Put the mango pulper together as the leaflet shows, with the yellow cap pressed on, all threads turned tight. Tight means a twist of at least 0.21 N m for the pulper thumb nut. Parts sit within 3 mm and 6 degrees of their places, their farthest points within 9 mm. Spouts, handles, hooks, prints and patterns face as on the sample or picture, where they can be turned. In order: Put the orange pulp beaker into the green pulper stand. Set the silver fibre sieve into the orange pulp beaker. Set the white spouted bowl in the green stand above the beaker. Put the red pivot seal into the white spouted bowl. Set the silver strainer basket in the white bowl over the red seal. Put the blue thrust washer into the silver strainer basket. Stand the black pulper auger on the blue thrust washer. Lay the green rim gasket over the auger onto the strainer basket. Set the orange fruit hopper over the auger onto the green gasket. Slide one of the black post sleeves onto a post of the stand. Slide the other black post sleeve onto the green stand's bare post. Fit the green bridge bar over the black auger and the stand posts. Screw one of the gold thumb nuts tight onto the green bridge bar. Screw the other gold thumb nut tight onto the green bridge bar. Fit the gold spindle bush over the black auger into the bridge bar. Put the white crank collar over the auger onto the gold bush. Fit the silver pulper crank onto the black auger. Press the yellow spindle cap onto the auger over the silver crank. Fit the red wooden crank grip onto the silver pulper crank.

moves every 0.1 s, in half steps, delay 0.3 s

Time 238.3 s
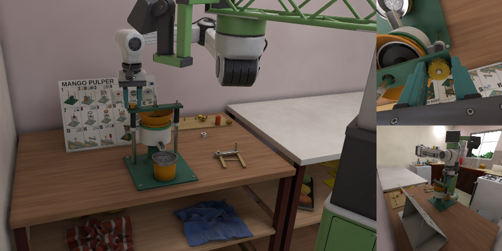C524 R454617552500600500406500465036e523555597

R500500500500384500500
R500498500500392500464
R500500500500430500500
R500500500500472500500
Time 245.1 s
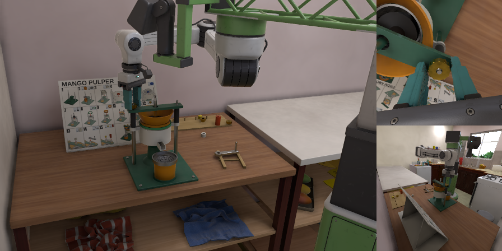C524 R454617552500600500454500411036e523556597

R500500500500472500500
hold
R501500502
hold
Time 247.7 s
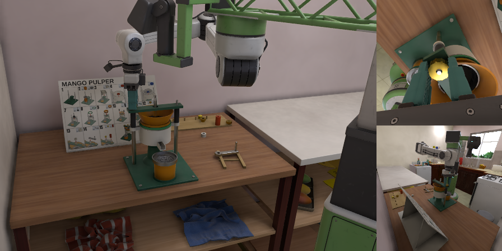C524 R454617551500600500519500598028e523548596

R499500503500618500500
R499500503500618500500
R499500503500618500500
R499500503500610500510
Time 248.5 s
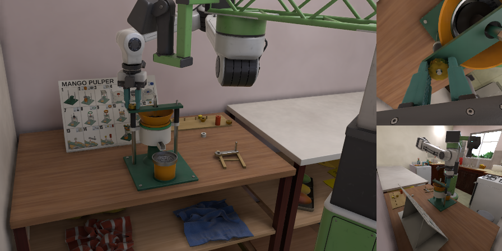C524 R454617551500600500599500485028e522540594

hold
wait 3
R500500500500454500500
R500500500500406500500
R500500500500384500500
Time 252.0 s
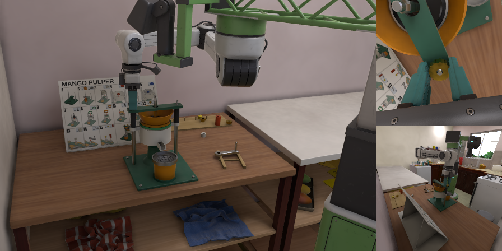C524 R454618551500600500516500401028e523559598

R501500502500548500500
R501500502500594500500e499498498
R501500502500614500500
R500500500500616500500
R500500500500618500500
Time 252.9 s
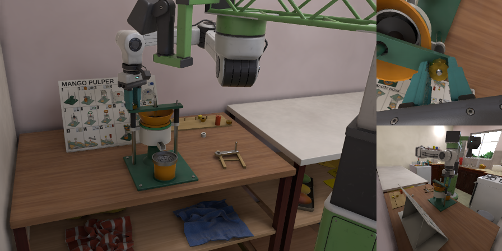C524 R454618551500600500422499437027e523556597

R500500500499616498500
R500500500499616498500e496490497
R498500501500616500500
R498500501500616500500
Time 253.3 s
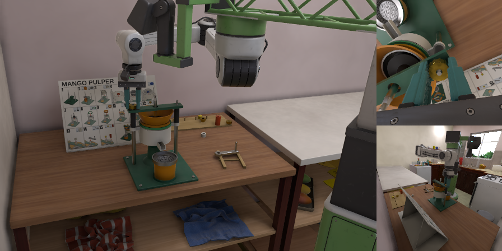C524 R454618552500600500400500505027e523554597

R499500503499616498500
R499500503499616498500
R498500501500616500500e499490498
R498500501500618500500
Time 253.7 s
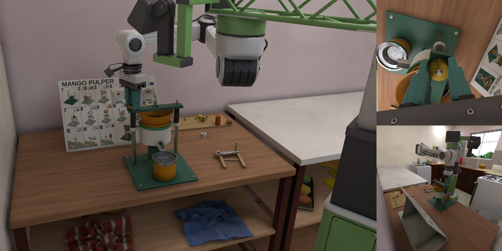C524 R454618551499600500436500577027e523552597

R498500501500618500500
R499500503500616500500
R499500503500616500500
R499500503500616500500
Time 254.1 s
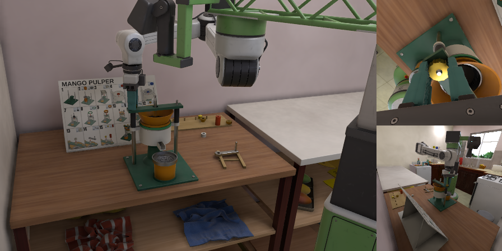C524 R454618551500600500515500599027e523549596

R498500501500612500500
R498500501500598500500
R499500503500584500500
R499500503500576500500
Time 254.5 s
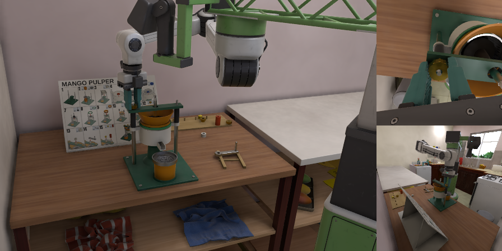C524 R454618551500600500583500555027e523545596

R499500503500568500500
R499500503500544500500
hold
hold
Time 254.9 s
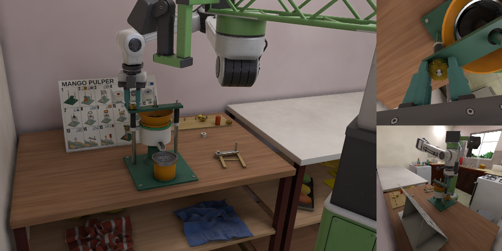C524 R454618551500600500600500495027e522541595

hold
R499500503500500500511
hold
hold
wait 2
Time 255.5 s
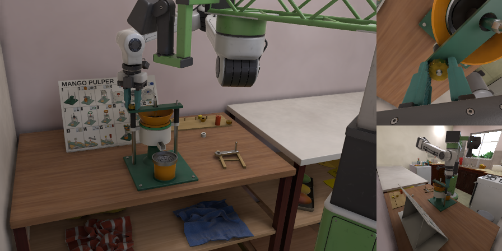C524 R454618551500600500597500475027e522540594

hold
R502486499
R502462499
R509452518500492500500
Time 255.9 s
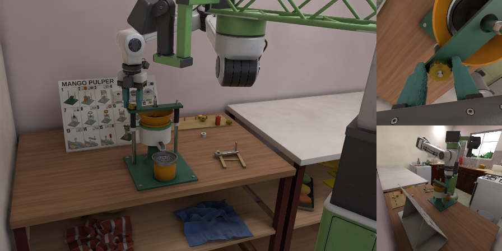C524 R454618552500600500597500475038e522540594

R526464549499478498500
R542484579499468498500e579514512
R552504593500462500500e592530515
R559520593500458500500
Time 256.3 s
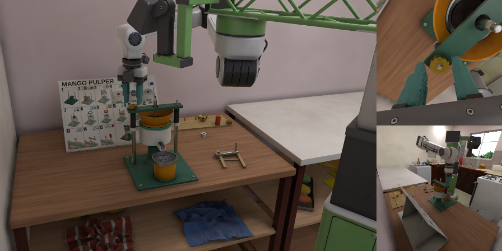C524 R455612553500600500597500477038e525537594

R565528588500458500500
R570532585500458500500
R575534580500458500500
R577536577502458499500
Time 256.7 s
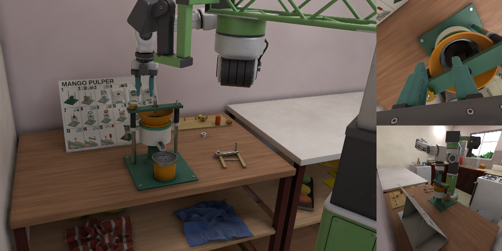C524 R465612571500600500600500503038e543541596

R577536572503458501500
R579536571501460502500
R580536573500460500500
R579536576500458500500
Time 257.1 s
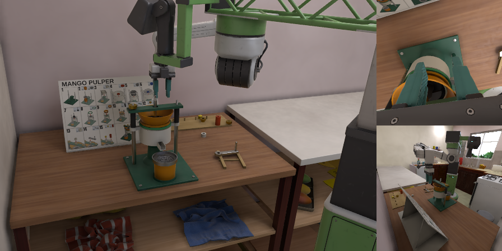C524 R480619588500600500594500533038e562548595

R576538575502458499500
R578536574502458499500
R578536574500458500500
R579536576500458500500
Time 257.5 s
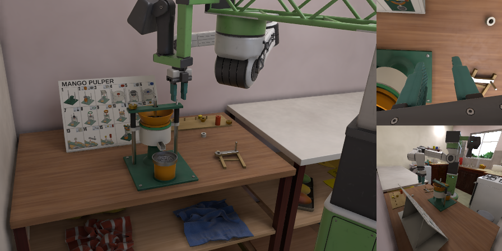C524 R497627603500600499581501559038e577554590

R578538574500460500500
R578536574502460499503
R578536574502458499500
R578536574500458500500
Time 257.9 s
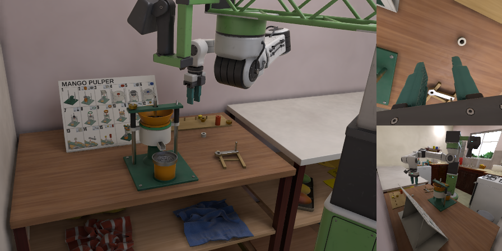C524 R513635619500600499560501580038e587560586

R578538574500458500500
R578536574503458501500
R578536574503458501500
R578536574502458499500
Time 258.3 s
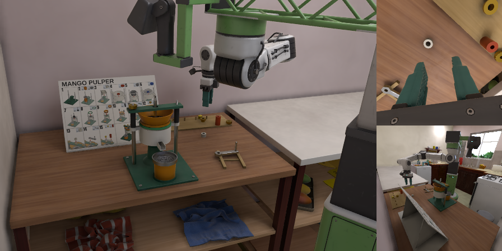C524 R530642634500600499534501594040e591565583

R577538572500458500500
R569546565500462500500
R556560554502470499500
R533564537502480499500
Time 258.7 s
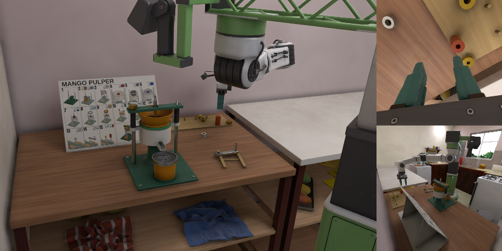C524 R546650650500600500505500600041e591572583

R517558518502490499500
R504540507
hold
R498504501
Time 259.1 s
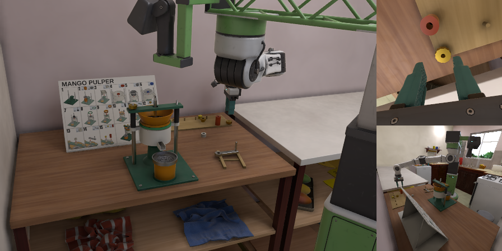C524 R558662661500600499483501599041e584581586

hold
hold
R498514501e501516497
R498528501500498500500e494524501
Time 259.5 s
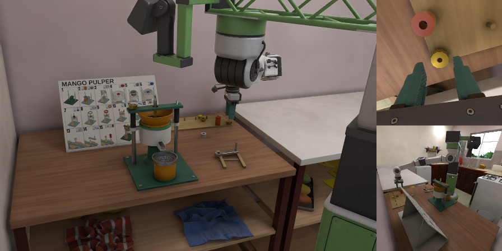C524 R559667662500600500481500598041e582584586

R497534499
R500526500
R502524499
R500516500
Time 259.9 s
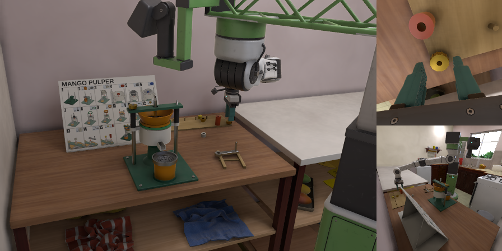C524 R559671662500600500481500598041e580588587

R500508500
hold
hold
R500500500500500500460
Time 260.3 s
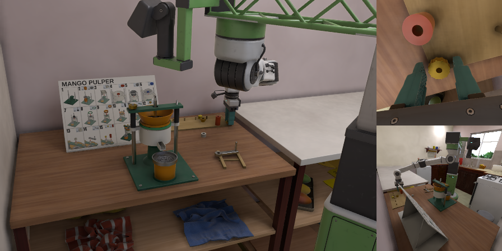C524 R559676662500600500481500598041e579590587

hold
hold
hold
R500498500
hold
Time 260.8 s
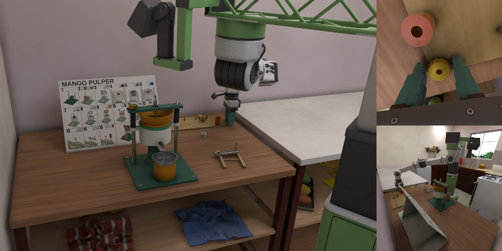C524 R559676662500600500481500598037e579590587

hold
hold
R500474500
R498446496
R491420487500490500500
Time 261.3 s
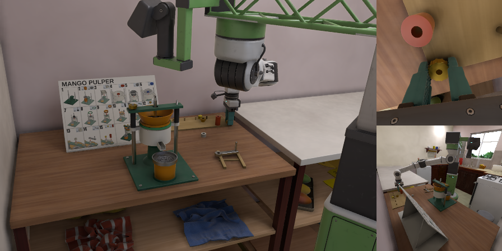C524 R559676662500600500481500598028e579590587

R480410470500476500500
R463416447500454500500
R451434424498438501500
R442446413498430501500
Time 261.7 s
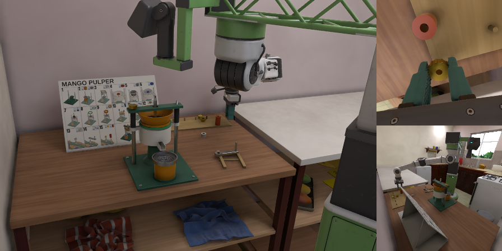C524 R558666661500600500478500598028e583584586

R441448411498426501500
R439448412498426501500
R439450412498426501500
R439450410498426501500
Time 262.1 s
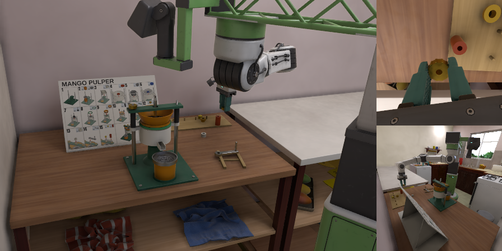C524 R547650645500600501437499577028e596571580

R439448410498426501500
R439448412497426499500
R439448412499426498500
R439448412500426500500
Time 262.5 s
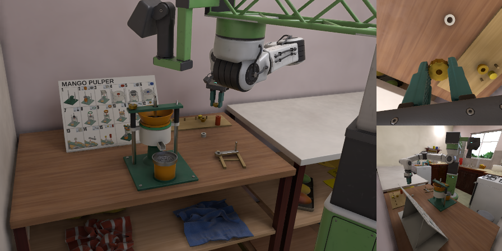C524 R536641629500600501409500541028e599565577

R439448412498426501500
R439450412498426501500
R438450413498428501500
R440448414498428501500
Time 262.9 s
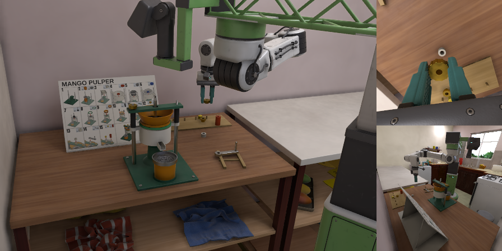C524 R522629609500600501402501482028e597555578

R440448414500428500500
R439448412500428500500
R440450414499428498500
R443456415497428499500
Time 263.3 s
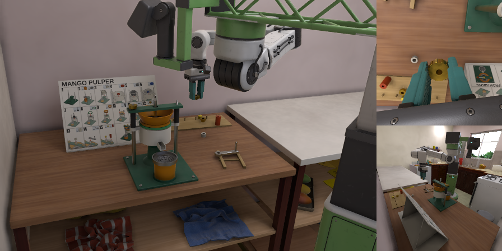C524 R510618591500600500424500435028e590549582

R446466420498434501500
R464498445498454501500
R480524472500476500500
R493526490
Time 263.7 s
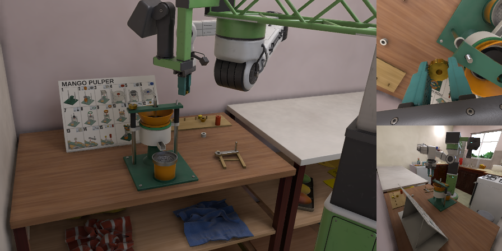C524 R499610575500600500461500408028e580546587

hold
hold
hold
R503504501
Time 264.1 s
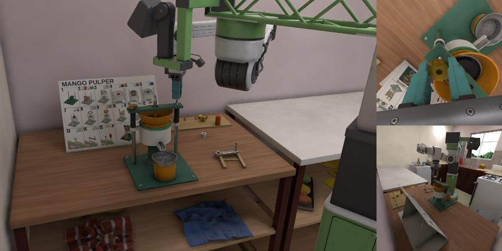C524 R493612567500600500483500402028e572547591

R503508501
R503510501
R502510499
R500506500
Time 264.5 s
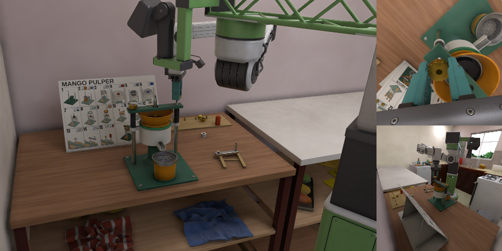C524 R494613567500600500482500402028e573548591

R501504502
hold
hold
hold
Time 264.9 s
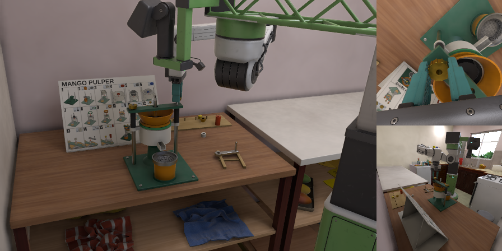C524 R494614567500600500482500402028e573549591

R501506502
R501512502
R501514502
R503510501500508500500
R501506502500548500500
R501502502502594499500
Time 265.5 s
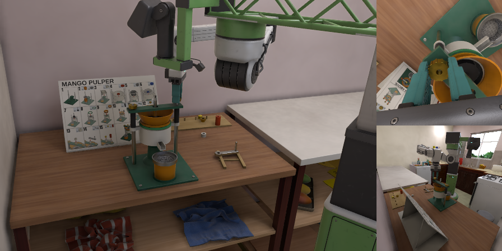C524 R494616567500600500482500402028e572550591

R501502502502618499500
R501502502500624500500
R501502502500624500500
R501502502499624498500
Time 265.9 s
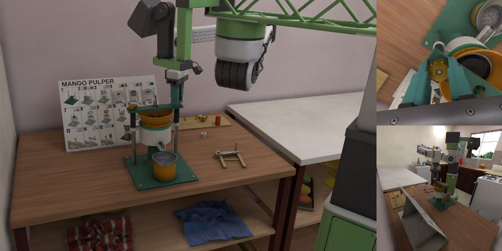C524 R494617567500600500451500413028e572549591

R501502502499624498500
R501502502500624500500
R501502502502624499500
R501502502501626497500e491460491
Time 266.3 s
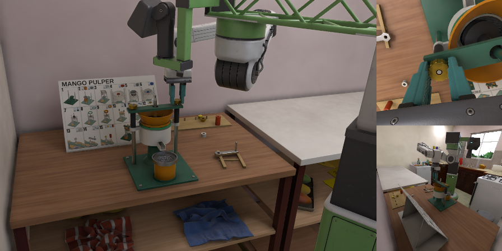C524 R494617567500600500402500482028e572544590

R501502502500626500500
R501502502500624500500
R501502502499622498500
R501502502499620498500e492478493
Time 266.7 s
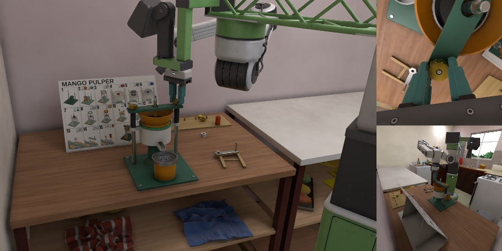C524 R494617567500600500424500564028e571537588

R501502502500618500500e496494497
R499502503500618500500
R501502502499618498500e499504503
R501502502500620500500e501506502
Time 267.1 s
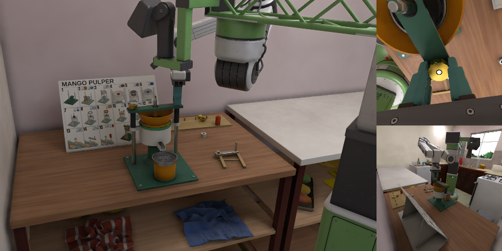C524 R494617567500600500500500600028e570531586

R502502504500620500500
R502502504500618500500e500502500
R502502504500616500500
R501502502500616500500e499496498
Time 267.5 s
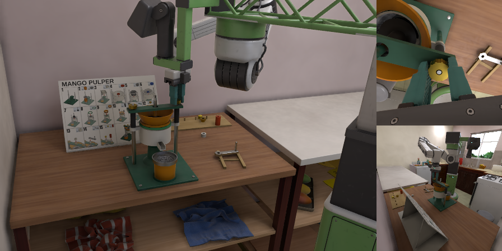C524 R494617567500600500574500567028e570531586

R502502504500616500500e503508501
R502502504499620498500
R502502504500602500510
R502502504502556499508
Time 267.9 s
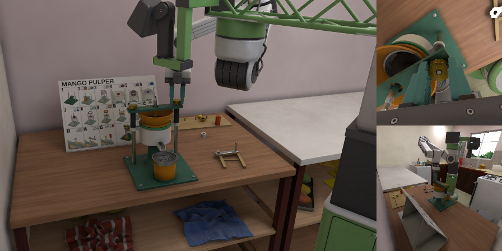C524 R494617567499600500600501490028e569529586

hold
hold
R502502504500502500500
hold
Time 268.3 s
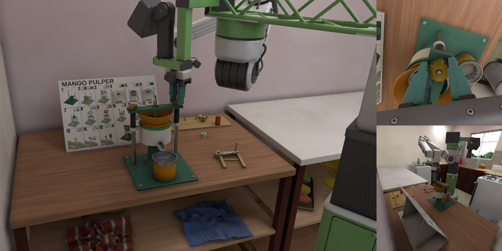C524 R494617567499600500573500432028e569527585

hold
hold
hold
hold
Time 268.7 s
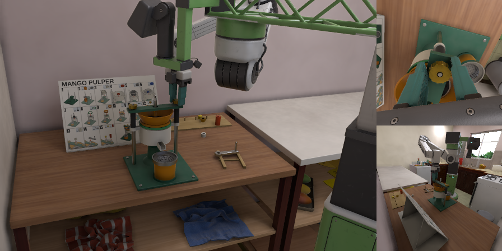C524 R494617567499600500572500430036e569528585

hold
R499498498500450500500
R499498498500402500500
R500500500500380500500
R502500499500378500500
R502500499502376499500
